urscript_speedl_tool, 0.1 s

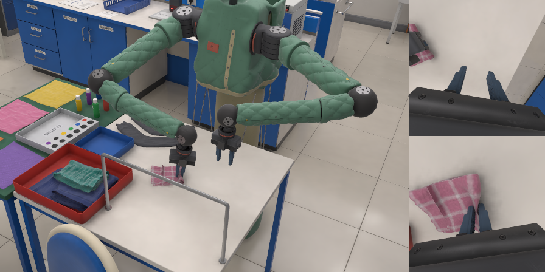R -61 1228 1519, -13 99 0, 99 13 5, 10. L 124 1071 1428, 0 100 1, 87 0 -49, 44. Base. Camera 1242, 2 56 83, 100 -4 0

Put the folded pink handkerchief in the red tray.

speedl(in_tool([0.000, -0.006, 0.003, 0.01, 0.04, -0.01]), a=5) # right
rq_move(237) # right
speedl(in_tool([0.000, 0.000, 0.000, 0.00, 0.00, 0.00]), a=5) # left
rq_move(153) # left
set_base([0.000, 0.000, 0.00])
